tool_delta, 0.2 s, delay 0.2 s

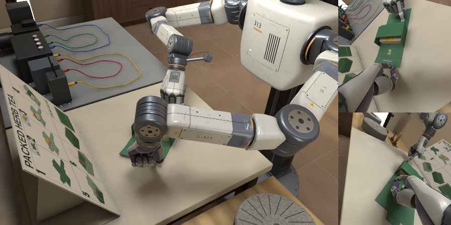R 31 658 831, -1 100 -6, -21 -6 -98, 0, tips 33 78 94, 29 112 120, 5 40 64, -10 37 59, -22 38 55. L -32 624 509, 15 93 -34, 39 -38 -84, 0, tips 33 -79 95, 29 -110 121, 6 -40 64, -10 -38 59, -22 -37 54. Base. Camera 1462, 0 63 78, 100 -1 0

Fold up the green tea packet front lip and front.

R499497513507499501500t500499500i498486505m500500500r500500500l500500500 L497500504500500500500i500500500m500500500r500500500l500500500
